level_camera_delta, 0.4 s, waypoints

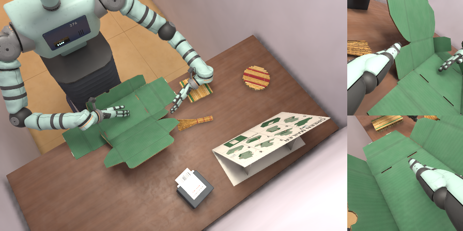R -259 1222 541, -5 58 81, 90 38 -21, 25, tips 46 87 63, 22 121 81, 3 129 86. L 16 1215 599, -94 33 11, 4 -20 98, 24, tips 47 -88 62, 22 -120 82, 4 -129 86. Base. Camera 2051, 3 93 37, 100 -3 0

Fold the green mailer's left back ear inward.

R500527501500500500501t501499500i500500500m500501499 L500500499500500499501t500500500i500500500m500500500 B500500500
